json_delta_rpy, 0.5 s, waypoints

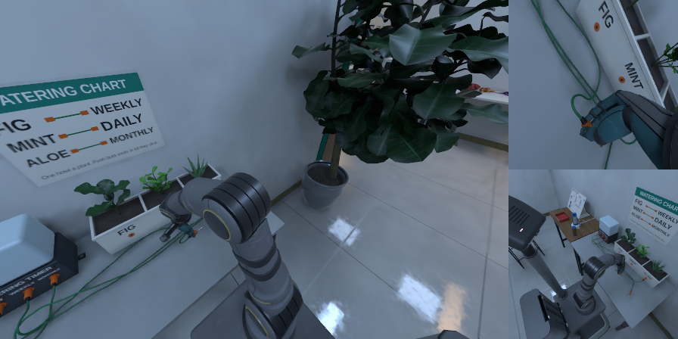R 431 59 77, -34 -22 -92, 92 13 -37, 10, tips 13 27 104, 17 50 106, 3 50 105. Base. Camera 4 103 688, 59 -50 -63, -65 -76 0

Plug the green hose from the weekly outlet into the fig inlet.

{"arm": {"position": {"x": 44.3, "y": 101.4, "z": 0.2}, "rotation": {"roll": 7.2, "pitch": -8.6, "yaw": 48.9}, "grip": 0.00, "thumb": {"thumb_x": 0.9, "thumb_y": 13.6, "thumb_z": -4.2}, "index": {"index_x": -0.5, "index_y": -10.0, "index_z": -3.4}, "middle": {"middle_x": -0.2, "middle_y": -4.1, "middle_z": -1.5}}, "base": {"forward": 0.0, "left": -0.2, "turn_left": 0.0}}
